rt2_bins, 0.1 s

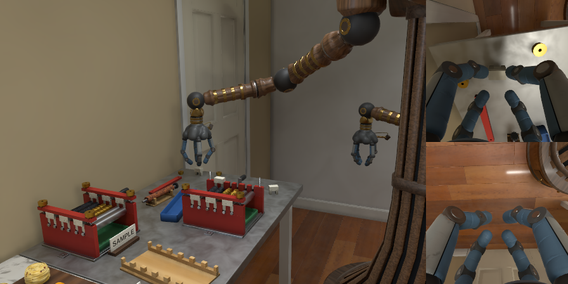R 421 -358 725, 0 -1 -100, 32 95 -1, 31, tips 0 -25 178, 26 0 179, 0 26 178, -26 0 179. L 712 518 833, 0 1 -100, -42 -91 -1, 48, tips 0 33 179, 33 1 179, 0 -34 179, -33 0 178. Base. Camera -685 1362 1309, 81 -54 -23, -56 -83 -3

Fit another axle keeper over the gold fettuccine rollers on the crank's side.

0 128 128 128 128 128 128 214 128 128 128 128 128 128 128 128 128 128 128 128 128 128 126 127 128 128 193 128 128 128 128 128 128 128 128 128 128 128 128 128 128 128
